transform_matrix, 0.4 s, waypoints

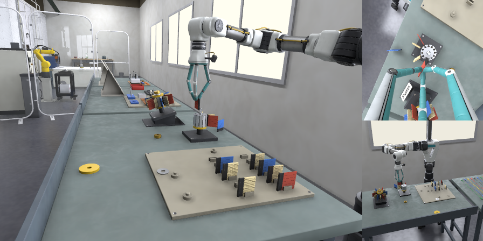R 524 -466 1004, 0 1 -100, 100 9 0, 0, tips 0 -7 199, 4 3 199, -4 3 199. Base. Camera 809 557 1179, -20 -95 -25, -98 20 4
matrix: -0.087 0.996 -0.004 0.524 0.996 0.087 0.008 -0.466 0.009 -0.003 -1.000 1.004; gripper: 0.000; thumb: 0.000 -0.007 0.199; index: 0.004 0.003 0.199; middle: -0.004 0.003 0.199
base: 0.000 0.000 0.000

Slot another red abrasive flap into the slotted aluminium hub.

matrix: -0.091 0.996 -0.001 0.524 0.996 0.091 0.003 -0.467 0.003 -0.001 -1.000 0.998; gripper: 0.015; thumb: 0.000 0.009 0.193; index: -0.015 -0.008 0.189; middle: 0.015 -0.008 0.190
